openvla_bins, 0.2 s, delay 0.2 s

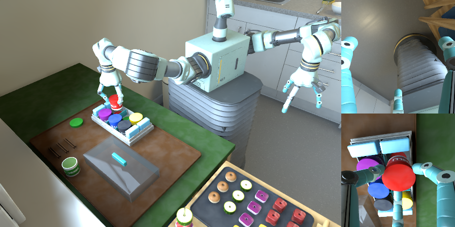R -254 -70 1140, 3 77 64, 98 -15 14, 53, tips 0 -34 146, 32 17 146, -30 17 146. L 500 -49 992, 2 77 64, -77 42 -48, 142, tips 0 82 147, 71 -41 147, -71 -41 147. Base. Camera 1547, -2 -77 -63

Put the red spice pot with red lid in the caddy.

128 134 133 128 128 128 68 128 128 128 128 128 128 128 128 128 128 128 128 128 128 128 255 128 128 128 128 128 128 128 128 128 128 128 128
